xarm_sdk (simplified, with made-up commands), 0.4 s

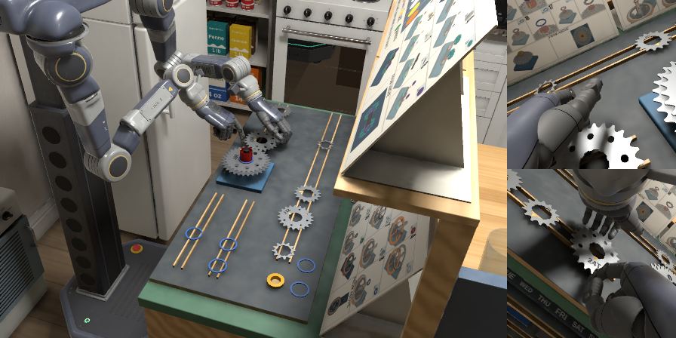R 326 120 33, 2 4 -100, 99 10 2, 0, tips 33 78 94, 28 105 123, 6 40 64, -10 37 59, -22 37 54. L 453 152 27, 5 -29 -96, -100 -2 -5, 0, tips 64 -96 79, 23 -81 105, 5 -85 112, -13 -79 106, -32 -68 91. Base. Camera 780 -1077 899, -23 76 -61, 95 30 3
right.set_servo_cartesian([325.7, 119.6, 33.1, 178.7, -2.4, 95.7])
right.set_gripper_position(0)
right.move_thumb(32.8, 78.4, 94.0)
right.move_index(28.1, 105.0, 123.2)
right.move_middle(5.6, 40.4, 64.1)
right.move_ring(-9.6, 37.2, 59.1)
right.move_little(-21.9, 37.2, 54.2)
left.set_servo_cartesian([453.5, 152.4, 27.5, -177.1, -16.8, -89.6])
left.set_gripper_position(0)
left.move_thumb(64.3, -95.8, 79.2)
left.move_index(22.7, -80.9, 105.0)
left.move_middle(4.7, -84.9, 111.6)
left.move_ring(-13.0, -78.6, 106.0)
left.move_little(-31.5, -68.3, 91.4)
base.move(0.0, 0.0, 0.0)

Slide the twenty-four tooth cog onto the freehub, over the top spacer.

right.set_servo_cartesian([327.0, 116.5, 39.1, 178.3, -2.5, 95.0])
right.move_thumb(32.9, 78.3, 94.8)
right.move_index(29.1, 115.3, 119.0)
right.move_middle(5.6, 40.1, 64.2)
right.move_ring(-9.6, 37.3, 59.6)
right.move_little(-21.8, 37.2, 54.5)
left.set_servo_cartesian([452.4, 147.4, 33.2, -177.2, -16.8, -89.8])
left.move_thumb(64.4, -95.8, 79.3)
left.move_index(22.7, -80.8, 105.0)
left.move_middle(4.7, -81.0, 110.6)
left.move_ring(-12.9, -76.7, 105.9)
left.move_little(-31.5, -68.2, 91.4)
base.move(0.1, 0.0, 0.0)
